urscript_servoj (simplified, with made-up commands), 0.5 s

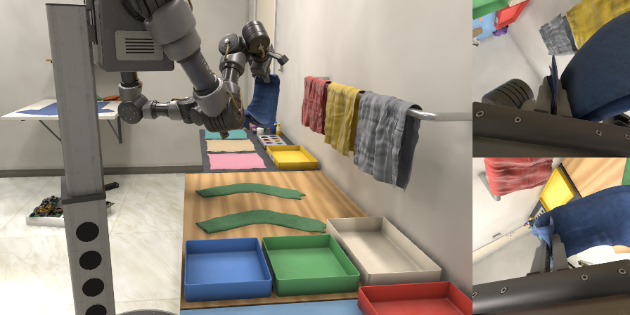R joints 30 -12 -42 117 66 -103 35, 523 50 422, 51 57 -65, -49 -42 -76, 6. L joints 2 20 -36 109 -32 5 159, 383 -41 301, 31 -95 5, 72 27 64, 4. Torso joints 944. Base. Camera -136 -1211 537, 38 88 -28, 92 -39 1
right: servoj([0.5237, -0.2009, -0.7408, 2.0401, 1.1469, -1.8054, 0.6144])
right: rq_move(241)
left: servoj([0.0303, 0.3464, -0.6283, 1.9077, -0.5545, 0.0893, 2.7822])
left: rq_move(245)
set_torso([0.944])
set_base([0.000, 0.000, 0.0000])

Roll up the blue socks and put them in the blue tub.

right: servoj([0.5252, -0.2023, -0.7398, 2.0389, 1.1466, -1.8061, 0.6152])
right: rq_move(162)
left: rq_move(248)
set_base([0.000, 0.000, -0.0001])
